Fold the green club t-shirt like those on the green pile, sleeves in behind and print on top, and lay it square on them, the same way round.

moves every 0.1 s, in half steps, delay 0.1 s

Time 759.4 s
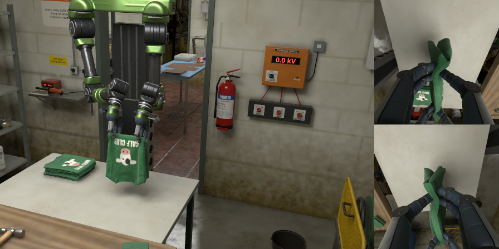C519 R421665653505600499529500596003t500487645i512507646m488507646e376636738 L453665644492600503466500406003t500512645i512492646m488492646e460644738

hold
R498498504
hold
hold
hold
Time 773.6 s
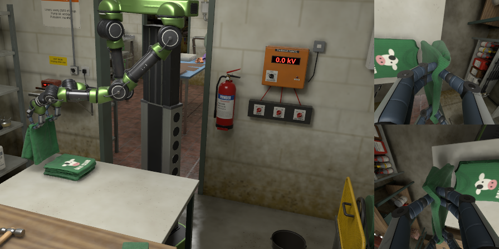C519 R311676734471596501592529475001t500488644i512506646m488507646e408642785 L302676702474596512408472527001t500511644i512493646m488493646e419620699

R520528497501502503500 L520526497
R525526496500502504500 L526526494500500504500
R529522493502500505500 L531522494502500505500
R532518492 L533518493
R534512491501500503500 L534512491
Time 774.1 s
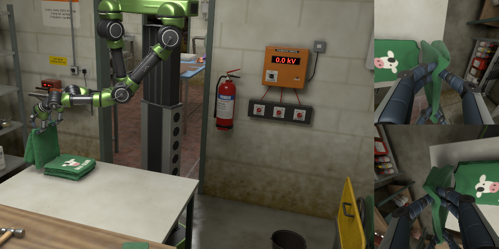C519 R314682733468595502591532474001t500488644i512506646m488507646e410641788 L305682701471595513409468526001t500511644i512493646m488493646e423624699

R536508492501500503500 L534508491501502503500
R539506492 L537504491
R539504492501500503500 L539502492501500503500
R539502492 L540502490501500503500
R537502491 L540504490
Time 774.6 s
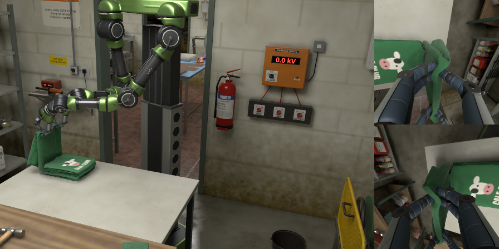C519 R321685731466594502591534475001t500488644i512506646m488507646e410640794 L313685699469594514410466527001t500511644i512493646m488493646e431629699

R537504491501500503500 L537504491501500503500
R534506491 L534506491501500503500
R533508493501500503500 L532506492
R531508494 L529508493
R528510495 L526510494499500502500
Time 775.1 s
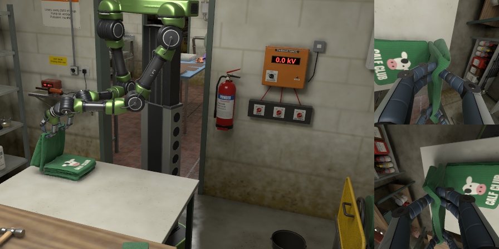C519 R329686729464593503590535475001t500488644i512506646m488507646e408640798 L320686697467593514410465526001t500511644i512493646m488493646e439634699

R525512496 L526512494
R523514495501500503500 L523514495501500503500
R522514494 L521514495
R519512494 L518512496
R518512496 L518512496
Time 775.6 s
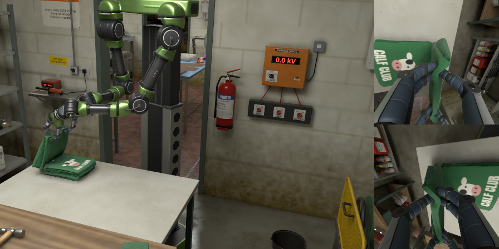C519 R334689728463593503590537475001t500488644i512506646m488507646e406639800 L325689696466593514411463526001t500511644i512493646m488493646e444636699

R515510497 L515510497
R514508499 L513508498
L510504499
R506502501
L504500500499500502500
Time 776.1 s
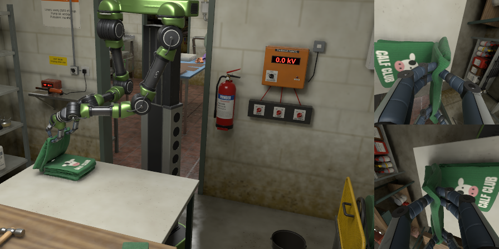C519 R336691727463593503590537475001t500488644i512506646m488507646e405639801 L327691695466593515411463526001t500511644i512493646m488493646e447637699

hold
hold
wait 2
R502498501499502502500
hold
hold
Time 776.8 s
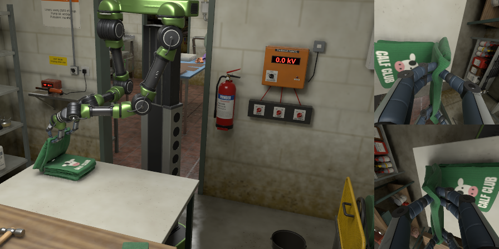C519 R336692727463593503590537475001t500488644i512506646m488507646e405639801 L328692695466593514411463526001t500511644i512493646m488493646e447637699

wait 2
R507502499 L505500498
R511504497 L510504499
R515508497 L515508497
R518510496 L518510496502500501500
R520512497501500503500 L519510494
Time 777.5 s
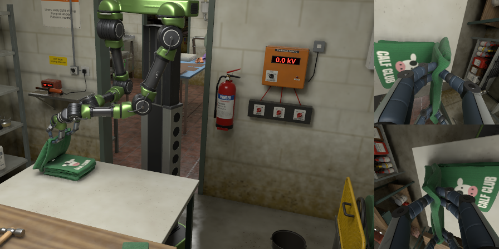C519 R338692727462593503589537475001t500488644i512506646m488507646e404639801 L329692695466593514411463526001t500511644i512493646m488493646e448638699

R520512497 L519512494501500503500
R521514495 L521514495
R523516495 L525518496
R526518494 L525518496
R526520494 L526518494
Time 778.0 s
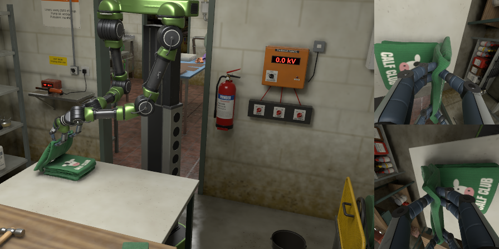C519 R341696726461592503589538475001t500488644i512506646m488507646e401639802 L333696693465592515411462526001t500511644i512493646m488493646e452639699

R528522495501500503500 L527520492501500503500
R529522493 L529522493
R529522493 L529522493
R529522493 L531524494
R531524494 L531524494
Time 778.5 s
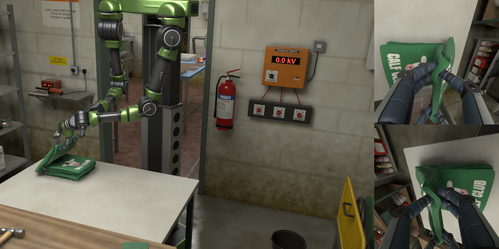C519 R347701724460592504588540475001t500488644i512506646m488507646e398640801 L338701692464592515412461526001t500511644i512493646m488493646e457641700

R531526494 L532524492501500503500
R531526494 L532526492
R532526492501500503500 L530526491
R532526492 L529526493
R532526492 L531528494
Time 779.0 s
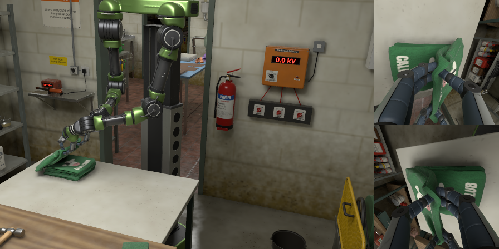C519 R353707722460591504588540475001t500488644i512506646m488507646e394640799 L344706690463591516412460525001t500511644i512493646m488493646e461642700

R529526493 L532528492499500502500
R529526493 L532526492
R529526493 L531526494
R531526494 L529526493
R529526493 L528524495
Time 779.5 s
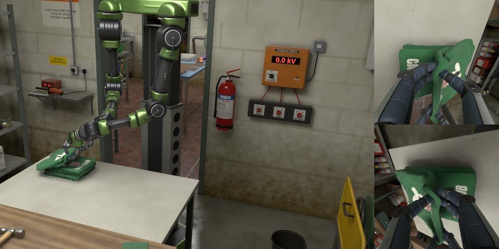C519 R359713720459591504588541475001t500488644i512506646m488507646e391641795 L351713688462591515412459525001t500511644i512493646m488493646e466643701

R528524495 L527524492
R526522494 L528522495
R525522496 L526522494
R524520497 L525520496
R523520496 L523520495
